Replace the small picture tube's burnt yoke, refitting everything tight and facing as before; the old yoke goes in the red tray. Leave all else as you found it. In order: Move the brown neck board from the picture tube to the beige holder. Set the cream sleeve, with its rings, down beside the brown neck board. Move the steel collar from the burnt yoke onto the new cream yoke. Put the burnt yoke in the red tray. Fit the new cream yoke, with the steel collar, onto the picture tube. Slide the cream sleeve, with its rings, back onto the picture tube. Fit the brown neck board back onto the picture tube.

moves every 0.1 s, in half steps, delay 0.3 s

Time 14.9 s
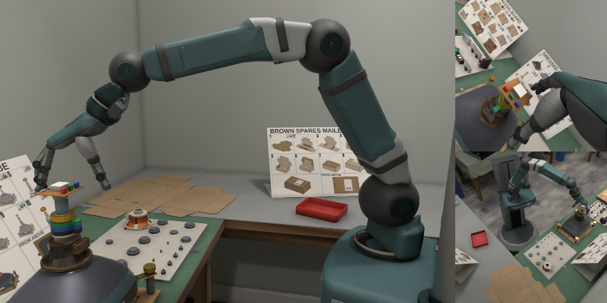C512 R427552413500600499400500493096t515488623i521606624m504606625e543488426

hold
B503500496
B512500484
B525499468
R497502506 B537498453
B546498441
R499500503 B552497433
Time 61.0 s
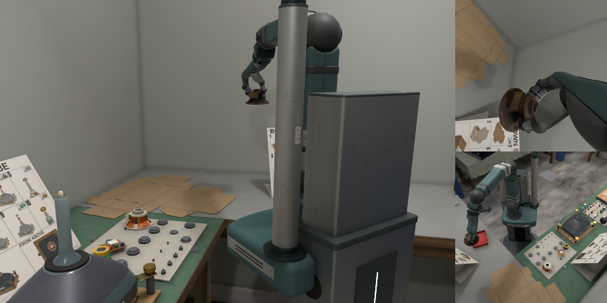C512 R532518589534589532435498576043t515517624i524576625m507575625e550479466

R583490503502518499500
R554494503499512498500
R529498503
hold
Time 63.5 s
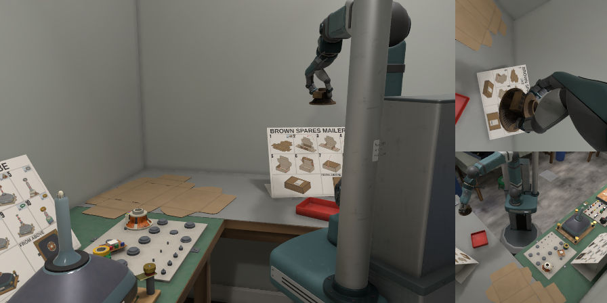C512 R579516555540588524451498587043t515517624i524576625m507575625e572479431

R505590497502502499500
R505600497
R504602498500502500500
R504602498
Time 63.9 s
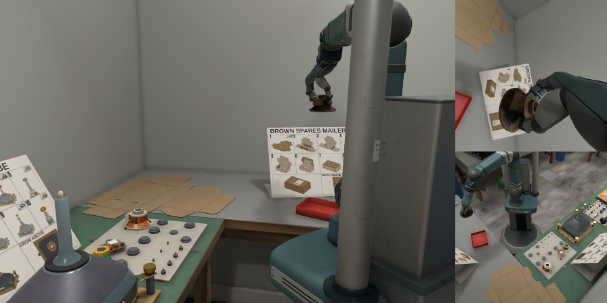C512 R579526555540588524451498587043t515517624i524576625m507575625e572479430

R504602498
R505602497500502500500
R505602497
R504602498
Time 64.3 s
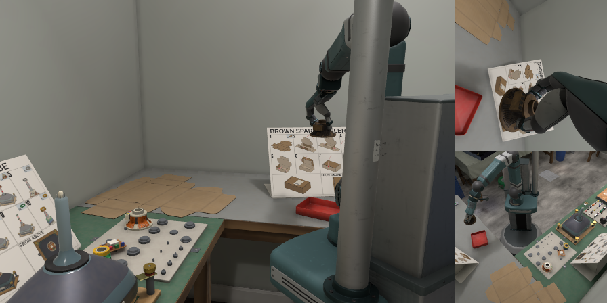C512 R580548555540588524452498588043t515517624i524576625m507575625e572479433

R504602498
R504602498500502500500
R505602497
R504602495
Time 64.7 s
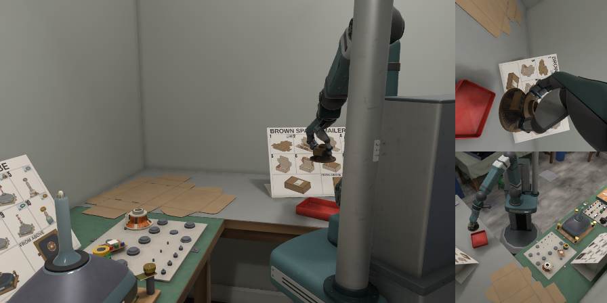C512 R581569554541588523453498588043t515517624i524576625m507575625e572479442

R503602496
R504600498
R502596499
R501576497
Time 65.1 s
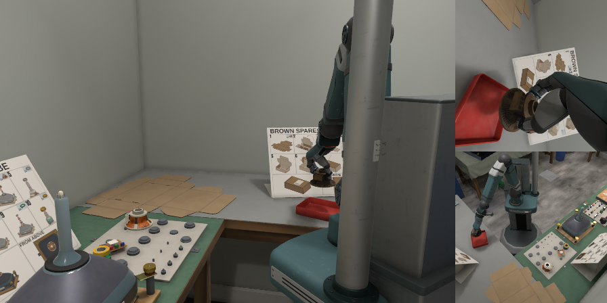C512 R582591554541588523454498589043t515517624i524576625m507575625e573482457

R499552498
R500532500
R500524500
R500512500
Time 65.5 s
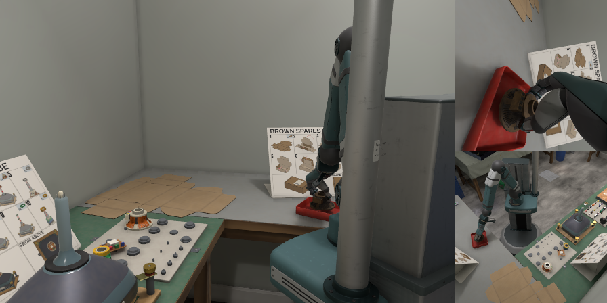C512 R583609554541588523454498589043t515517624i524576625m507575625e574487472

Rt502514497i499493499
hold
hold
R500502500500500500500t501507500i499497500m500497500
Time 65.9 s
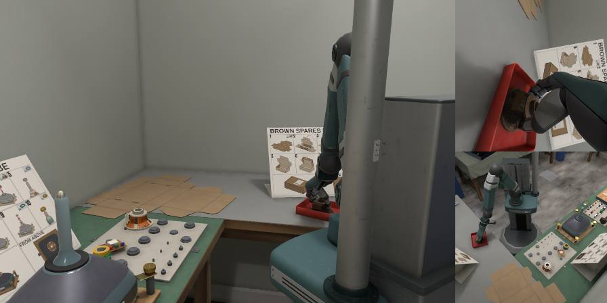C512 R583613554541588523454498589043t515517624i524576625m507575625e575488474

R500500500t500500501i501500500m500499500
Rt500498500i500502500m500502500
R500496500t500496500i500504500m500504500
R500478500t500490500i500511500m500512500
R499456498t500485500i500515500m500517500
R491436496499500503500t500489500m500513500
R476430493497498504500
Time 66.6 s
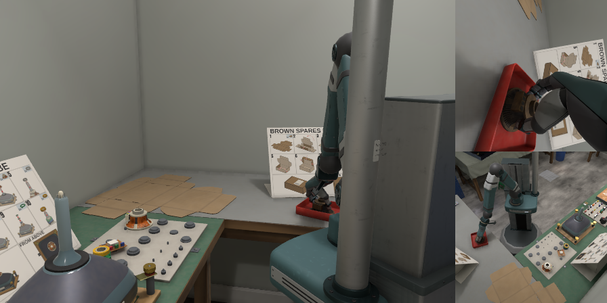C512 R583612554541588523454498589050t515514624i524579625m507578625e575487473

R447440485497494506500i500501500
R419458476494492510500
R399478468493488513500
R392492463491486514500
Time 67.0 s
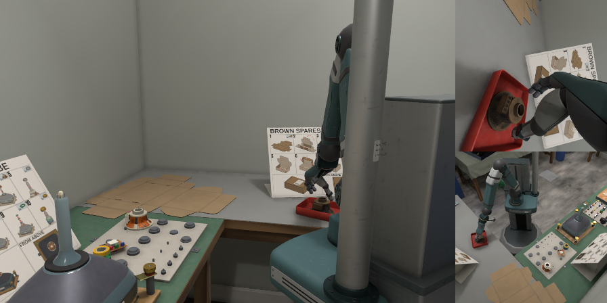C512 R579599553539589523453498588077t515501624i524593625m507593625e573482460

R388498460491486514500
R387498459493484513500
R387498454494482510500
R387500450491480509500
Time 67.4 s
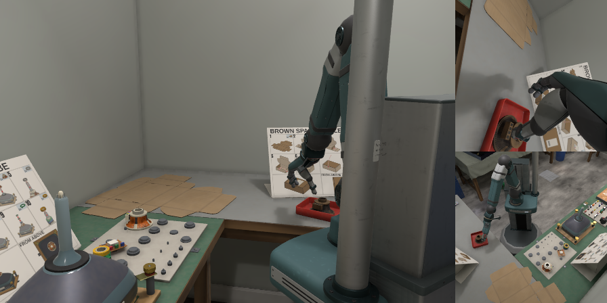C512 R559595546530593521446498584077t515501624i524593626m507593625e569481453

R387500450493480508500
R387500450493478508500
R387500447495478507500
R387500445495476507500
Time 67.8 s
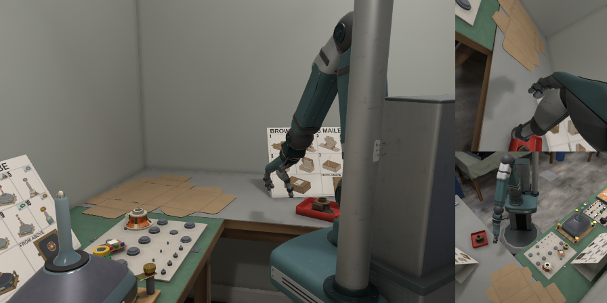C512 R538595537522596520436498577077t515501624i524593626m507593625e567480449

R386498443496474505500
R386500443496474505500
R387500442496474505500
R388500440496474502500
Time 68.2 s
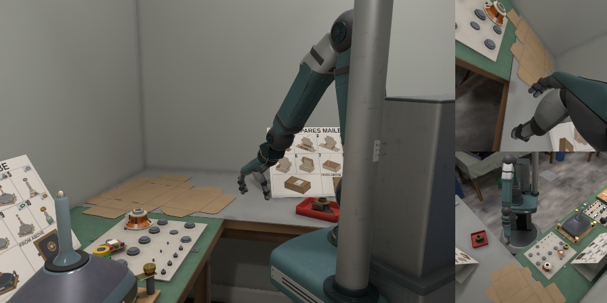C512 R516595527515597520424498566077t515501624i524593626m507593625e564480448

R389500437496472502500
R391500436497474504500
R392500435499474503500
R392500435499474503500
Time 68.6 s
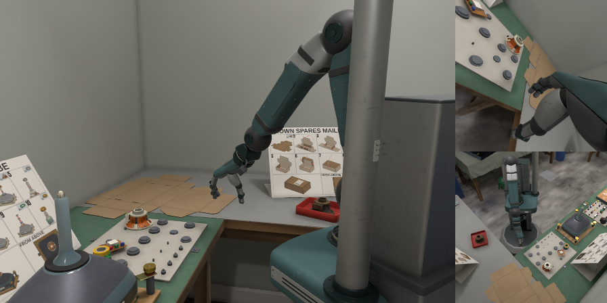C512 R494594516510597520414498550077t515501624i524593626m507593625e559481449

R393500432498474501500
R394500430498474501500
R399500430498476501500
R404500431499478503500
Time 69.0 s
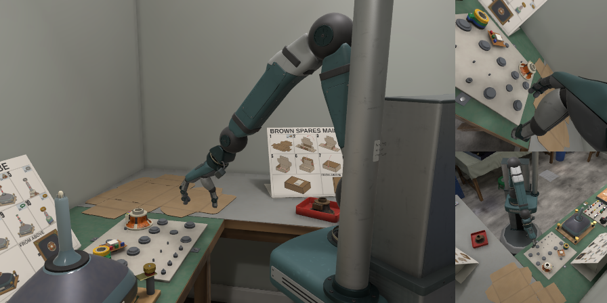C512 R473594505505598521406498534077t515501624i524593626m507593625e551483450

R423500441499482503500
R444500455501488502500
R468500474
R487502489500498500500
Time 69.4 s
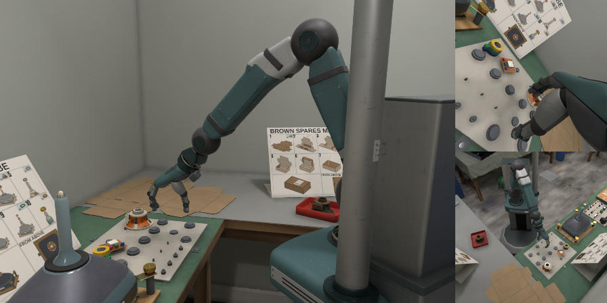C512 R454594492502598521402498519077t515501624i524593626m507593625e542486450

hold
hold
hold
R499500498500500500500
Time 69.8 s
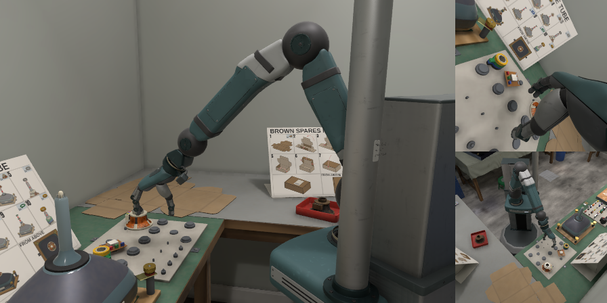C512 R449594488501598521401498514077t515501624i524593626m507593625e540486450

B504500500
B514500500
B530500500
B545500500
B555500501
